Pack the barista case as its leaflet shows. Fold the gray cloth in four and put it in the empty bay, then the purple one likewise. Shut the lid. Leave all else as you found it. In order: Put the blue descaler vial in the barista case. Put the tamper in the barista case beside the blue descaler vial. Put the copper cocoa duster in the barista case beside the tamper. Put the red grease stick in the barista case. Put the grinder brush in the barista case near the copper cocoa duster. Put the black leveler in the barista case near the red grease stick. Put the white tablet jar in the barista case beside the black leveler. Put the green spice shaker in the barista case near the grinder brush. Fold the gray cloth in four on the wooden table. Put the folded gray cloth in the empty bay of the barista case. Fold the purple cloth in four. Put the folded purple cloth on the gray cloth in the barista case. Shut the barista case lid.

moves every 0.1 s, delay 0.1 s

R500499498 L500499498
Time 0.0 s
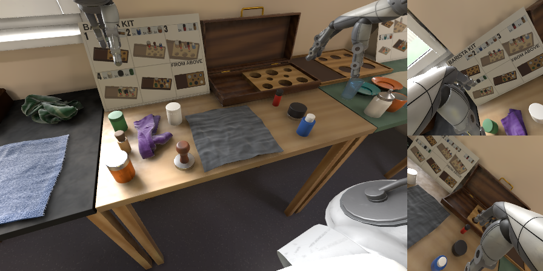C545 R582549368500600500456500590104t509490633i525612635m507613635r489613631e625491266 L446541369500600500544500410104t509510633i525388635m506387635r489387631e395503285 E474544

L500499498
Rr500489501
Rr499455493
R499499499i501500500r499438468
Rr500449443
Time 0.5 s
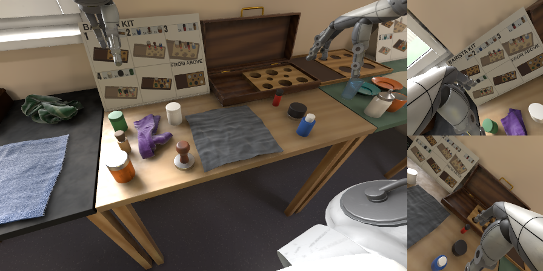C545 R582549368500600500456500590104t509490633i525612635m507613635r488579628e625491266 L446541368500600500544500410104t509510633i525388635m506387635r489387631e395503285 E474544

Rr500478451
hold
Rr501501493
Rt500501500i500499500m500499500
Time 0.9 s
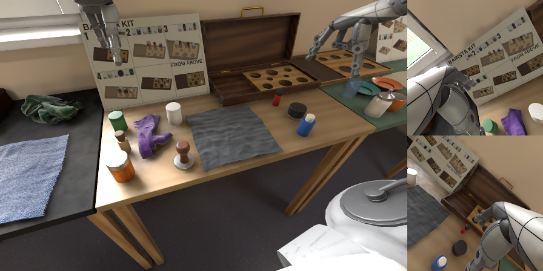C545 R582549368500600500456500590104t509490633i526612635m507613635r488543572e624491266 L446541368500600500544500410104t509510633i525388635m506387635r489387631e395503285 E474544

R500500498
R500502498t500502500i500499500
R500506497t500503500i500498500m500497500
R499510495t500506501i500497501m500498500
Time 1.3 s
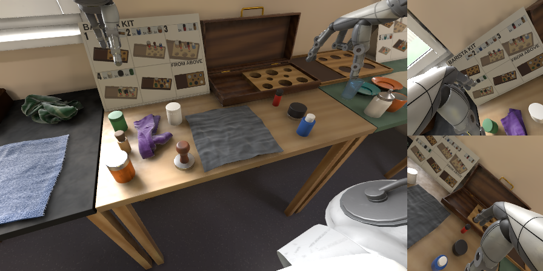C545 R582550368500600500456500590103t509492633i526611635m507612635r489544571e625491266 L446541368500600500544500410104t509510633i525388635m506387635r489387631e395503285 E474544

R499515494t500518503i499491502m500492501r500500498
R499519493t501503500i500496500m500497500r501500500
R499524492t500502499i500495499m500496500r500500501
R499529491t500497499i500495499m500496500
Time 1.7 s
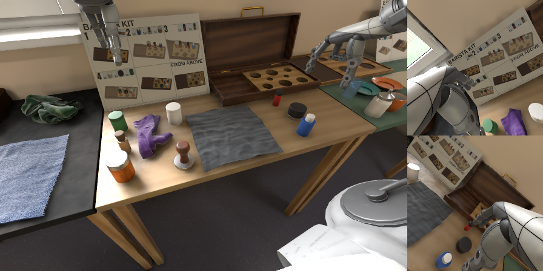C545 R582558366500600500456500590086t511502635i525603636m506606636r489544571e625491265 L446541368500600500544500410104t509510633i525388635m506387635r489387631e395503285 E474544

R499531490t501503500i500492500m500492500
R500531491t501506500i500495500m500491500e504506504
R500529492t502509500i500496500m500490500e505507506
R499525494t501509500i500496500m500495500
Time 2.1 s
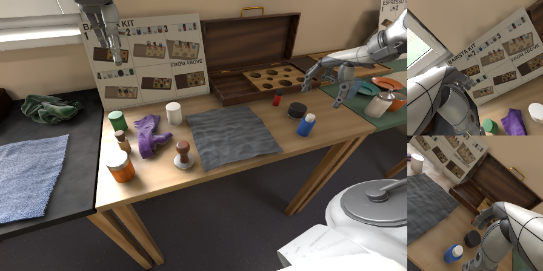C545 R582571363500600500456500590074t511505634i525596636m506596636r489544572e626493265 L446541369500600500544500410104t509510633i525388635m506387635r489387631e395503285 E474544

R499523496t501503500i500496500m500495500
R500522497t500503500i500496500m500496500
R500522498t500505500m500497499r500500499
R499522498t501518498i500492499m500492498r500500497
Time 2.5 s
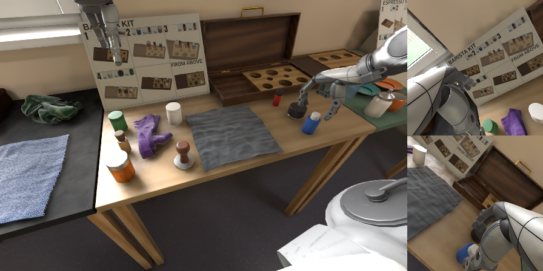C545 R582581362500600500456500590062t512512634i525591636m506590636r489544572e627494268 L446541369500600500544500410104t509510633i525388635m506387635r489387631e395503285 E474544

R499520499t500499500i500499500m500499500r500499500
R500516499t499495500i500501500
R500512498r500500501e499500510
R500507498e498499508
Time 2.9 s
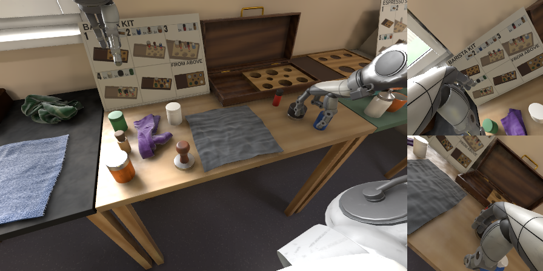C545 R582590362500600500456500590058t513514634i525589635m506588635r489543571e628496273 L446541368500600500544500410104t509510633i525388635m506387635r489387631e395503284 E474544

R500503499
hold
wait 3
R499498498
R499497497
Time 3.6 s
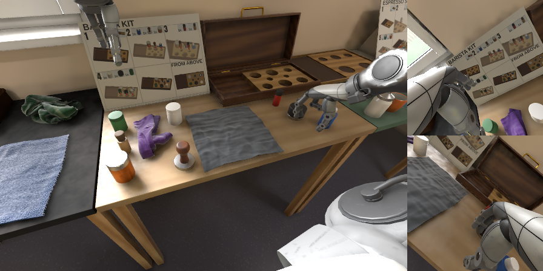C545 R582592362500600500456500590059t512513634i525589635m506588635r489543571e627496274 L446541368500600500544500410104t509510633i525388635m506387635r489387631e395503285 E474544

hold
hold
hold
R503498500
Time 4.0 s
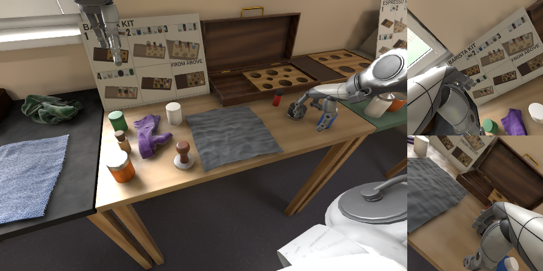C545 R582591361500600500456500590059t512513634i525589635m506588635r489543571e627495274 L446541368500600500544500410104t509510633i525388635m506387635r489387631e395503285 E474544

R506498502
R512497505
R518496507
R523496509
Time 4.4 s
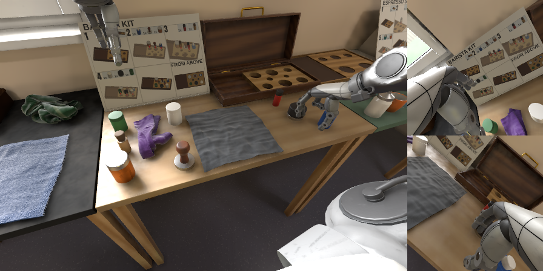C545 R585591363500600500456500590059t512513634i525589635m506588635r489543571e628497273 L446541368500600500544500410104t509510633i525388635m506387635r489387631e395503285 E474544

R525497510
R525500510
R525503510
R523505509
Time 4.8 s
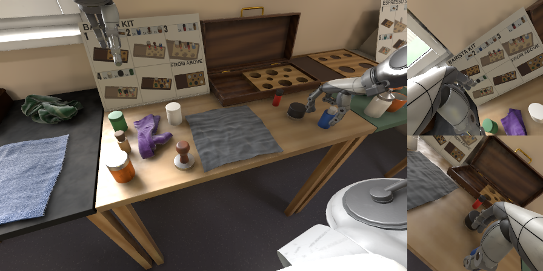C545 R595590367500600500456500590059t512513634i525589635m506588635r489543571e631501272 L446541368500600500544500410104t509510633i525388635m506387635r489387631e395503285 E474544

R520505508
R514503505
R508501503
R504500501
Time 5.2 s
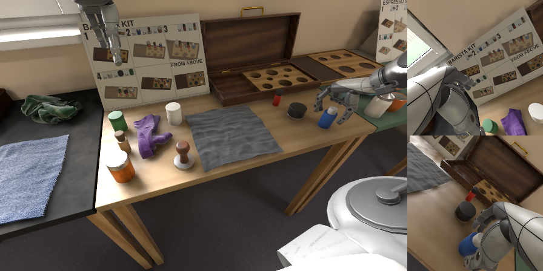C545 R603592371500600500456500590059t512513634i525589635m506588635r489543571e633505273 L446541368500600500544500410104t509510633i525388635m506387635r489387631e395503284 E474544

hold
R500499498
hold
Rt500503500i500498500m500498500
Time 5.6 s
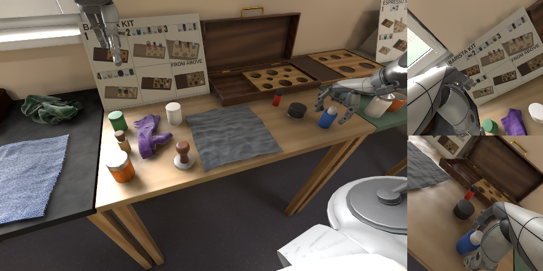C545 R604593372500600500456500590059t512513634i525589635m506588635r489543571e633506274 L446541368500600500544500410104t509510633i525388635m506387635r489387631e395503284 E474544

Rt501506500i500495500m500495500
hold
Rt501504500i500495500m500495500
Rt501504500i500495500m500495500
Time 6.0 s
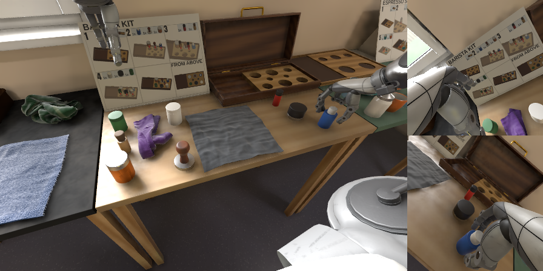C545 R604593372500600500456500590050t513518634i525585635m506584635r489543571e633506274 L446541368500600500544500410104t509510633i525388635m506387635r489387631e395503284 E474544

Ri500495500m500495500
Rt501504500i500495500m500495500
Rt501504500i500495500m500495500
Ri500495500m500495500
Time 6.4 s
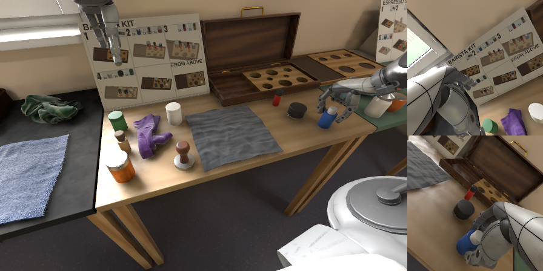C545 R604593372500600500456500590040t514522634i525579635m506578635r489543571e633506274 L446541368500600500544500410104t509510633i525388635m506387635r489387631e395503284 E474544

Rt501504500i500495500m501495500
Rt500499500i501500500m501495500
Rt500504499i500498499m500498499
Rt501512498i499495499m499496498r500500498
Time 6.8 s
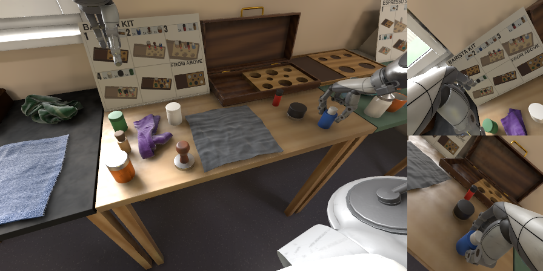C545 R604593372500600500456500590034t514523634i526575636m507573636r489543571e633506274 L446541368500600500544500410104t509510633i525388635m506387635r489387631e395503284 E474544

Rt502519496i499492498m499494497r500500497
Rt501514497i499494499m500494498r500500497
Rt501514497i499492499m500493498r500500497
Rt501515497i499492498r500500497
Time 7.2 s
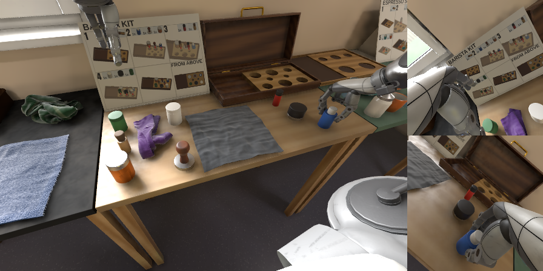C545 R604593372500600500456500590032t514526634i526574635m506572635r489544568e633506274 L446541368500600500544500410104t509510633i525388635m506387635r489387631e395503284 E474544

Rt501515497r500501497
Rt501516497i499492498r500501497
R500498499t501516496m500493497r500501497
R499496499t501517496i499491498m500492497r500501497e502504500
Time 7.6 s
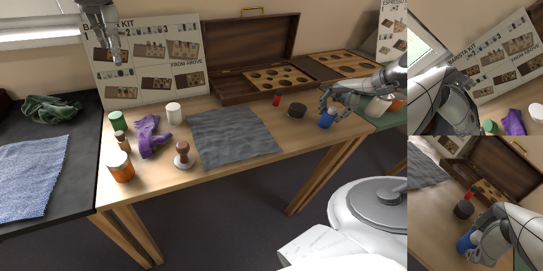C545 R604593372500600500456500590031t514525634i525574635m507572635r489544564e633506274 L446541368500600500544500410104t509510633i525388635m506387635r489387631e395503284 E474544

R499493499t501517496e501502500
R500487499t501517496r500501498e500499498
R500482499t501518496r500501499
R499475499t501518495r500501499
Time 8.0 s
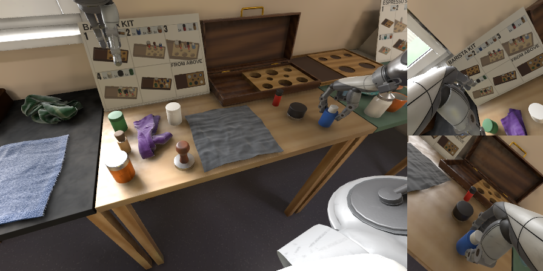C545 R604590372500600500456500590031t514526634i526574635m507572635r489546561e634506272 L446541368500600500544500410104t509510633i525388635m506387635r489387631e395503284 E474544

R498470500t501520495i499490498m499491497
R496465501t501520495
R495463501t501520495i499489497
R495464501t501519495
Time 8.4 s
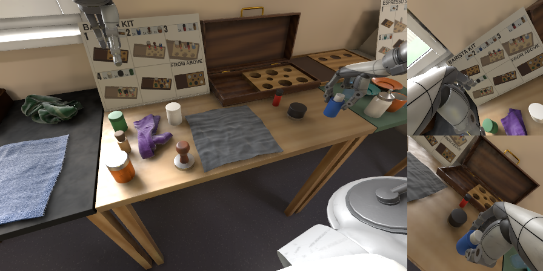C545 R604579372500600500456500590031t515526634i526574636m506572635r489547560e632502270 L446541368500600500544500410104t509510633i525388635m506387635r489387631e395503284 E474544

R496468501t501520495m500491497
R497474501t501520495e499499501
R497480501t501520495
R498486500t501520495
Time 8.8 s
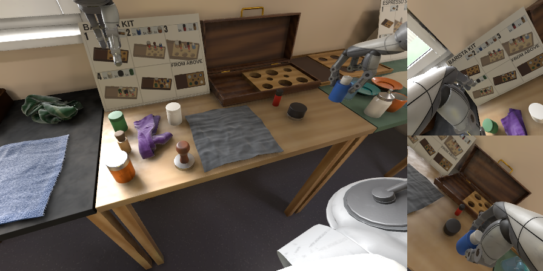C545 R602566373500600500456500590031t515526634i526574635m506572635r489547560e630499268 L446541368500600500544500410104t509510633i525388635m506387635r489387631e395503285 E474544

R499491499t501520495
R499494499t501520495
Rt501520495
Rt501520495
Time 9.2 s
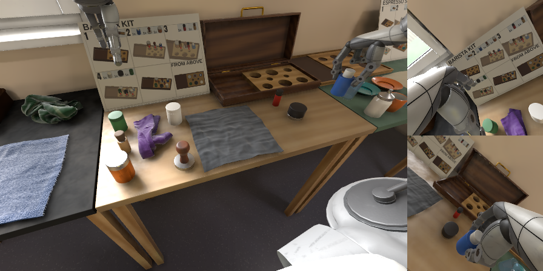C545 R602562373500600500456500590031t515526634i526574635m506572635r489547560e630499268 L446541368500600500544500410104t509510633i525388635m506387635r489387631e395503284 E474544

Rt501520495
Rt501520495
R497499499500499500500t501520495
R493498501500498500500t501520495
R488497504500497500500t501520495
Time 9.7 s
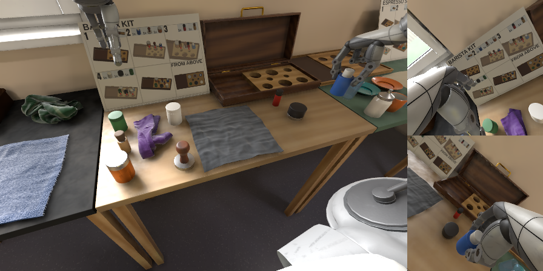C545 R601562374500600500455500589031t515526634i526574635m506572635r489547560e630499268 L446541368500600500544500410104t509510633i525388635m506387635r489387631e395503285 E474544

R483497506500495500500t501520495
R476497508501493500500t501520495
R471496511501492500500t501520495
R465495513500491500500t501520495
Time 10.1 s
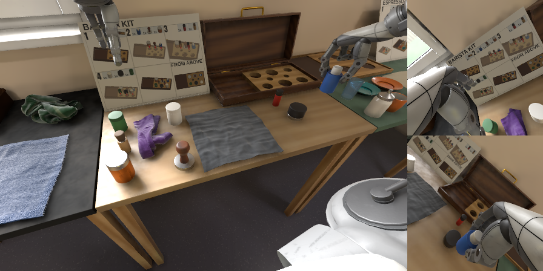C545 R593561377500600500448500586031t515526634i526574635m506572635r489547560e630500273 L446541368500600500544500410104t509510633i525388635m506387635r489387631e395503284 E474544

R461494515500489500500t501520495
R459495516500488500500t501520495
R458494516501489501500t501520495
R457494516501489501500t501520495
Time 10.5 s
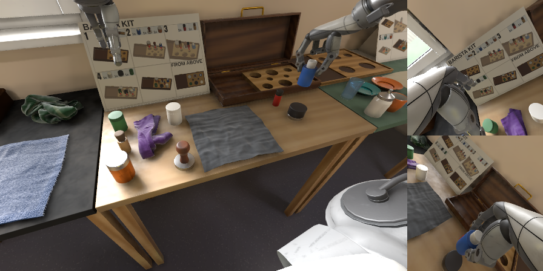C545 R576559384500600500435500576031t515526634i526574635m506572635r489547560e630504287 L446541368500600500544500410104t509510633i525388635m506387635r489387631e395503284 E474544

R458494516500488500500t501520495
R458495516500488500500t501520495
R458494516501488501500t501520495e488540552
R457494516501488500500t501520495e481537552
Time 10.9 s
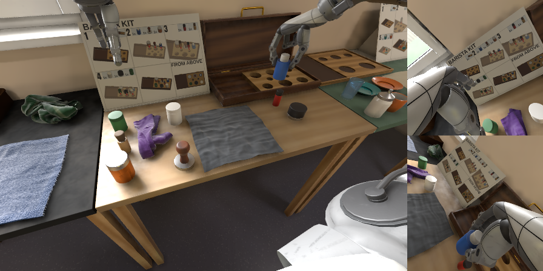C545 R558557391500600500423500564031t515526634i526574635m506572635r489547560e629517306 L446541368500600500544500410104t509510633i525388635m506387635r489387631e395503284 E474544

R457493516501488500500t501520495e475530550
R458494515500489500500t501520495
R459495515500489500500t501520495
R463496513501490500500t501520495
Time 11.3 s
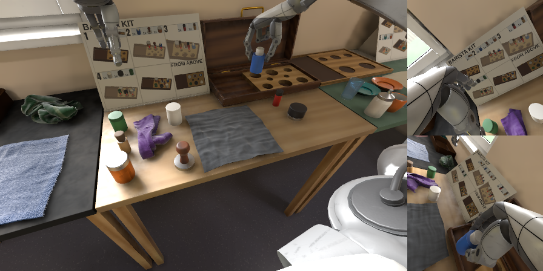C545 R541556399500600500413500550031t515526634i526574635m506572635r489547560e619530326 L446541368500600500544500410104t509510633i525388635m506387635r489387631e395503284 E474544

R468495512501491500500t501520495
R474495509501493500500t501520495
R479496506501494500500t501520495
R486497504501496500500t501520495
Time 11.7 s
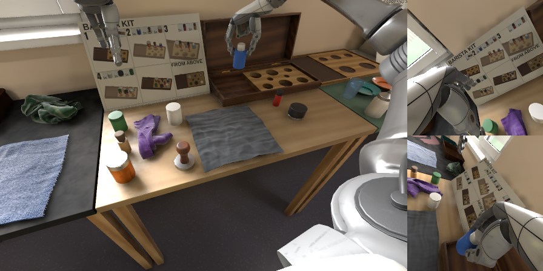C545 R528554404500600500408500539031t515526634i526574635m506572635r489547560e607535338 L446541368500600500544500410104t509510633i525388635m506387635r489387631e396502284 E474544

R492498502t501520495
R496498500t501520495
Rt501520495
Rt501520495
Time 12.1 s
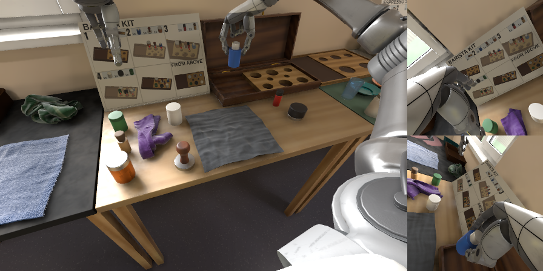C545 R525554405500600501407500536031t515526634i526574635m506572635r489547560e603536341 L446541368500600500544500410104t509510633i525388635m506387635r489387631e395502284 E474544

Rt501520495
R500499498500499500500t501520495
Rt501520495 B500496499
Rt501520495 B500489498
Rt501520495m500492497 B500480497
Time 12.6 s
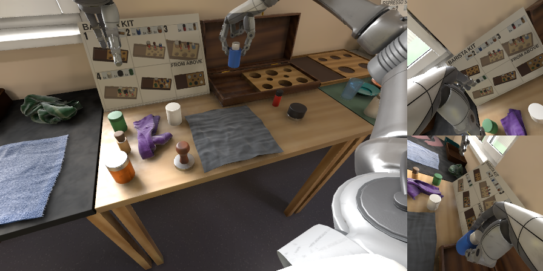C545 R525554405500600501407500535031t515526634i526574635m506572635r489547560e603536342 L446541368500600500544500410104t509510633i525388635m506387635r489387631e396502284 E474544

Rt501520495 B499472496
R502499500t501520495i498489497 L502499500 B499464494
Rt501520495 B499458493
Rt501520495 B499451492
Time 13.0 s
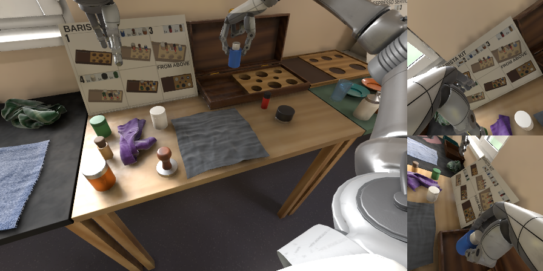C545 R525554405500600501407500536031t515526634i526574635m507572635r489547560e601536341 L447541368500600500544500410104t509510633i525388635m506387635r489387631e394502283 E474544

Rt501520495 B498446491
Rt501520495 B498441490
Rt501520495 B499438490
Rt500520495 B499434490
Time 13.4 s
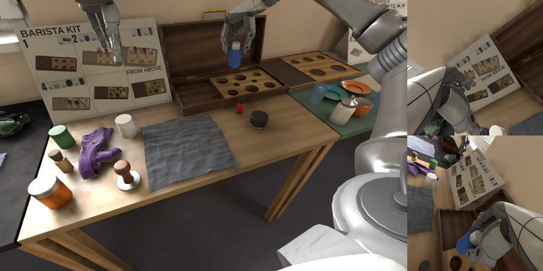C545 R525554405500600500407500536031t515526634i526574635m507572635r489547560e600536341 L447541368500600500544500410104t509510633i525388635m506387635r489387631e393502282 E474544

Rt500520495 B498433489
Rt500520495 B498432489
Rt500520495 B498432489
Rt500520495 B498433489
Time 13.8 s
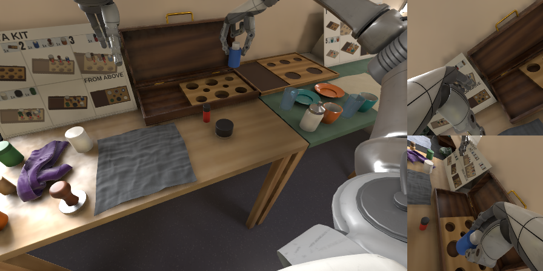C545 R525554405500600500407500536031t515526634i526574635m507572635r489547560e599536340 L446541368500600500544500410104t509510633i525388635m506387635r489387631e392502282 E474544

Rt500520495 B498436489
Rt500520495 B499440490
Rt500520495 B499444491
Rt500520495 B499449492
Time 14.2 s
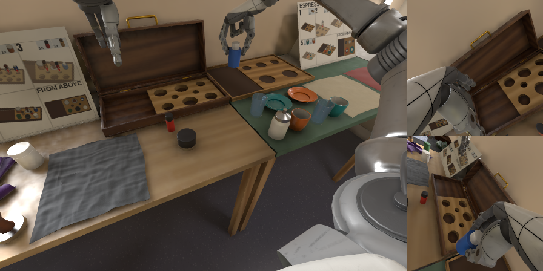C545 R525554405500600500407500536031t515526634i526574635m507572635r489547560e600536340 L446541368500600500544500410104t509510633i525388635m506387635r489387631e392502282 E474544

Rt500520495 B499455492
R499498498t500520494 B499461493
Rt500520494 B499468495
Rt500520495 B499476496
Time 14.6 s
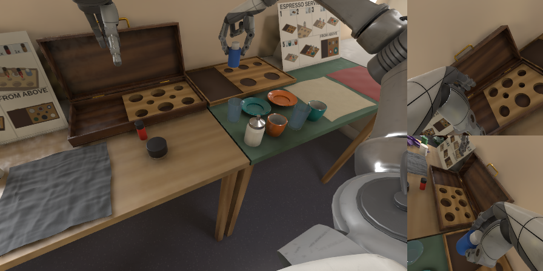C545 R525554405500600500407500536031t515526634i526574635m507572635r489547560e601536341 L446541368500600500544500410104t509510633i525388635m506387635r489387631e393502283 E474544

Rt500520495 B499485497
Rt500520495 B500493499
Rt500520495
Rt500520495
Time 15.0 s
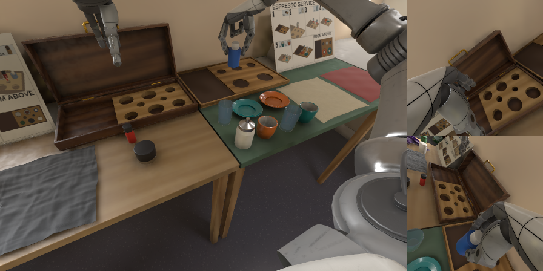C545 R524554405500600500407500536031t515526634i526574635m507572635r489547560e602536341 L446541368500600500544500410104t509510633i525388635m506387635r489387631e395503284 E474544

Rt500520495
Rt500520495
Rt500520495
Rt500520495
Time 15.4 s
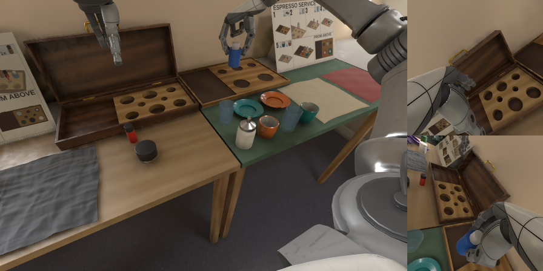C545 R525554405500600500407500536031t515526634i526574635m507572635r489547560e603536342 L446541368500600500544500410104t509510633i525388635m506387635r489387631e395502284 E474544

Rt500520495
Rt500520495
Rt500520495
Rt500520495
Rt500520495 E505500
Rt500520495 E526498
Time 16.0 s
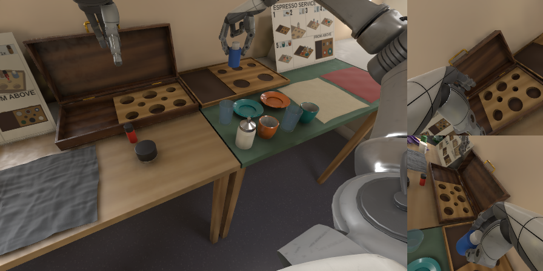C545 R525554405500600500407500536031t515526634i526574635m507572635r489547560e603536342 L446541368500600500544500410104t509510633i525388635m506387635r489387631e395502284 E474544

Rt500520495 E558496
Rt500520495 E592493
Rt500520495 E616491
Rt500520495 E623491
